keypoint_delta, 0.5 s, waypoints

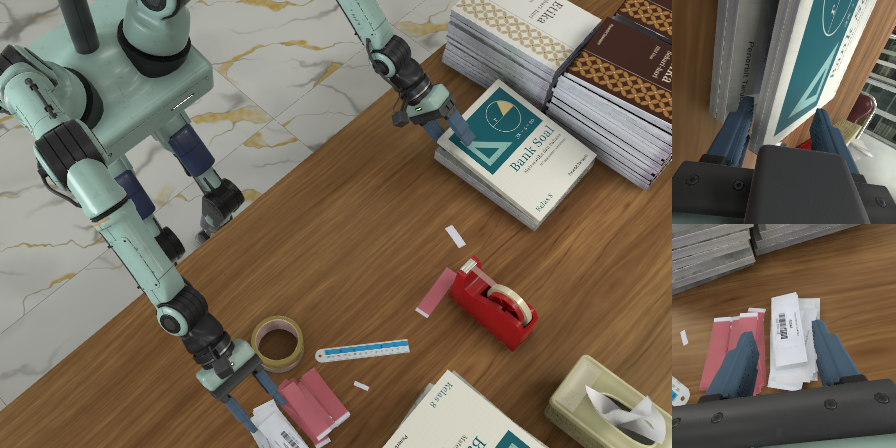R -118 1267 325, 57 57 -58, -72 0 -70, 54. L 249 1268 881, 64 63 -44, 52 -77 -36, 58. Camera 1340, 0 88 48, 100 0 0

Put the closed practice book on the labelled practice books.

R499500500 L469497522496509503499500501
